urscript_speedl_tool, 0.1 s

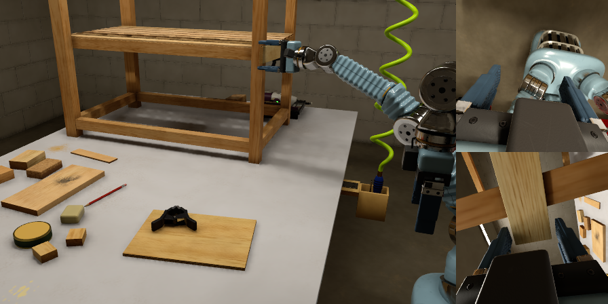R 116 222 1416, -85 4 53, -1 100 -9, 70. L 345 372 664, 0 100 0, 32 0 95, 94. Camera 623, 0 37 93, 100 -1 0

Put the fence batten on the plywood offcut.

speedl(in_tool([0.016, -0.004, 0.026, 0.04, 0.35, -0.03]), a=5) # right
rq_move(66) # right
speedl(in_tool([0.000, -0.001, 0.000, 0.00, 0.00, 0.00]), a=5) # left
rq_move(0) # left
